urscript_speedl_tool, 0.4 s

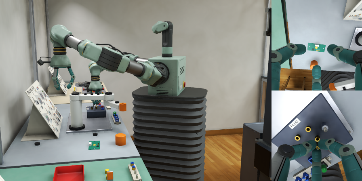R -274 435 1931, 0 100 0, 86 0 51, 5, tips 0 -9 146, 10 6 147, -10 6 147. L -352 225 1347, 0 100 0, -70 0 71, 45, tips 0 30 147, 26 -15 146, -26 -15 146. Base. Camera 522, 0 18 98, 100 1 0

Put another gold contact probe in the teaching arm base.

speedl(in_tool([-0.001, -0.001, 0.000, -0.01, 0.00, 0.00]), a=5) # right
rq_move(255) # right
set_thumb([0.000, 0.000, 0.000]) # right
set_index([0.000, 0.000, 0.000]) # right
set_middle([0.000, 0.000, 0.000]) # right
speedl(in_tool([0.000, 0.000, 0.000, 0.00, 0.00, 0.00]), a=5) # left
rq_move(174) # left
set_thumb([0.000, 0.000, 0.000]) # left
set_index([0.000, 0.000, 0.000]) # left
set_middle([0.000, 0.000, 0.000]) # left
set_base([0.000, 0.000, 0.000])
